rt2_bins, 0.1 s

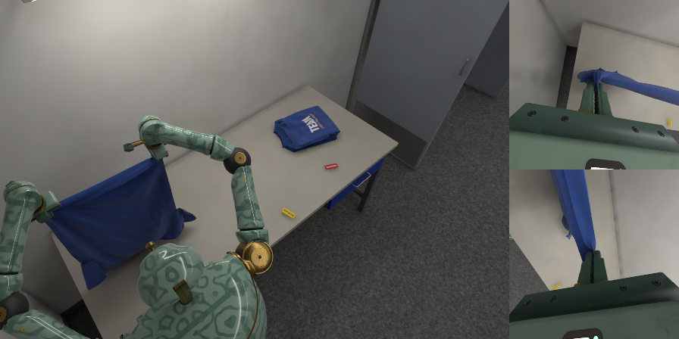R 561 -208 1411, 40 -1 -92, 92 -1 40, 2. L 568 190 1411, 40 -1 -92, -2 -100 0, 4. Base. Camera -331 39 2342, 49 -40 -77, -66 -76 -3

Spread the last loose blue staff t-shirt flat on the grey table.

0 129 128 139 128 125 128 255 129 128 139 128 124 128 255 128 128 128
